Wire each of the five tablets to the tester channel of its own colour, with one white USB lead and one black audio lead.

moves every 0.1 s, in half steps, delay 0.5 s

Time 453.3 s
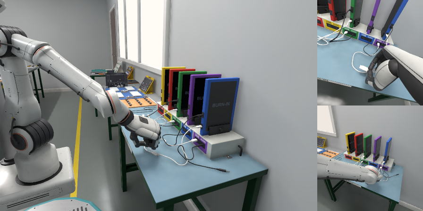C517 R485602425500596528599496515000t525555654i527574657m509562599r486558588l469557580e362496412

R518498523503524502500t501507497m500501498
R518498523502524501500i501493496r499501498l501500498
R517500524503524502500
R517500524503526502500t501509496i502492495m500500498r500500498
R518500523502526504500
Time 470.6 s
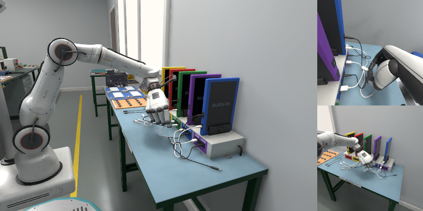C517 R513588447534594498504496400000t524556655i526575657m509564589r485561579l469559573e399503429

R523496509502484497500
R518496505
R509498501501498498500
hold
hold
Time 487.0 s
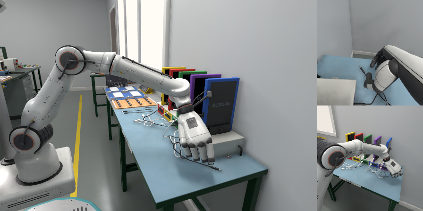C517 R545600397534594509504508400011t524543654i525590657m509562605r486557594l469555584e418510415

R497532500
R497520500
R497510500
hold
hold
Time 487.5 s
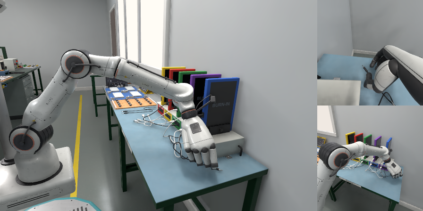C517 R549608397534594510503509400011t524543654i525590657m509562605r486557594l469555584e423514416

R500500500
hold
R502502501
hold
Rt500505500i500495500
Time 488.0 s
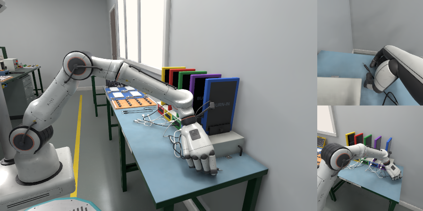C517 R548612397534593510503509400011t524543654i525590657m509562605r486557594l469555584e424515416

hold
hold
Rt500502500i500495500
Rt500502500i501495500
Rt500502500
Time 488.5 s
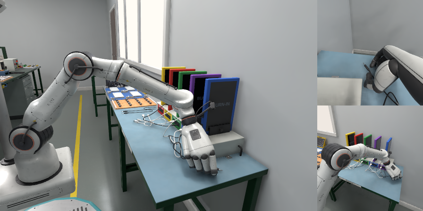C517 R549612397534594509503509400008t524546654i525588656m509562605r486557594l469555584e424515416

Rt500503500i500495500
Rt500503500i500496500
Rt500504500i500496500
Rt500504500i501495500
Rt500504500
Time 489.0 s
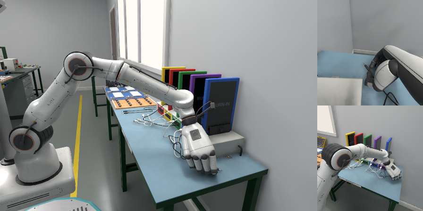C517 R549612397534594510503509400001t524549654i526583656m509562605r486557594l469555584e424515416

Rt500499500i500499500
Rt500503498i500497498m500500499r500500498l501501499
R498500499t501507496i501493496m500500496r500500496l501501496
R498502499t501506497i501494497m500500495r500500496
Rt501507497i501494497m500500495r500500496l501501496
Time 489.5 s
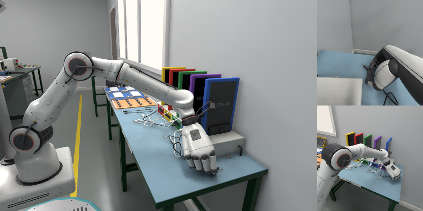C517 R549612397534594510503509400000t524554655i527578657m509562605r486557594l469555584e424515416

Rt501507497i501494497m500500495r500500496l501501497
Rt501508497i501493497m500500496r500500496l500501497
Rt501509496m500500496r500501496l500501497
Ri501492496m500500496r500501496l500501497
Rt502510495i502491495m500500496r499501496l500501497
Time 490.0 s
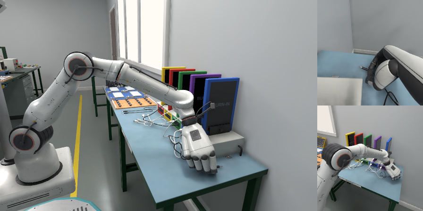C517 R549613397534593510503509400000t524555654i527576655m509562600r486557590l470556580e424515416

hold
Rt502511495i502490495m500501497r499501497l500501498
R500502500
hold
R497490500m500501499r500502499l500500499
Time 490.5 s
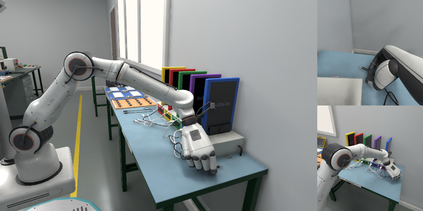C517 R549612397534593510503509400000t524556654i527575656m509562593r486558583l469558575e424515416

R497478500
R490458500499498502500t501510495i501492495m500501499r500502499
R474440502499494502500t501506497i501495497
R452434503497492500500t501505498i501496498m500500499r500501499
R427442503497492500500
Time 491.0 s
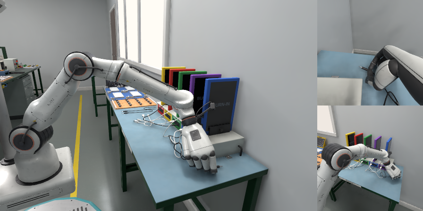C517 R549612397534594510503509400000t524556654i527575656m509564590r486560580l469559573e424515416

R413454509496492502500t501506497i501495497
R406462515496492502500t501507496i501494496
R412464528498492503500t501508496i501493496
R422460545498490503500t502509495i502491495
R437454561498490503500t502510495
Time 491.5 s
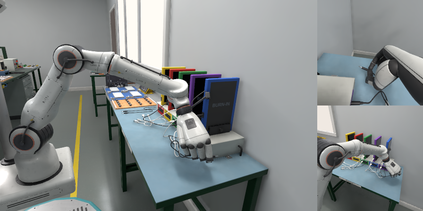C517 R539598397533594510508508401000t524556655i527576656m509564589r486561579l468559572e412507415

R450452575498492503500t502511494i502490494
R462452581498492503500t501512494i501489494
R472454585498490503500i502489494
R479454588498490503500
R484458592498490503500
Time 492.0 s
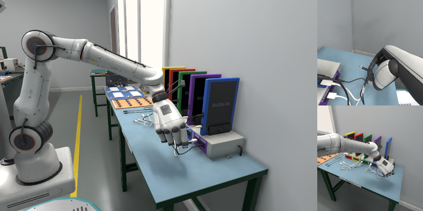C517 R516586409532594510517504402000t525556654i527576656m509564589r486561579l468559572e389498415

R495464594498490503500
R511474596498490503500
R530484590499490502500
R546492577499490502500
R548496553
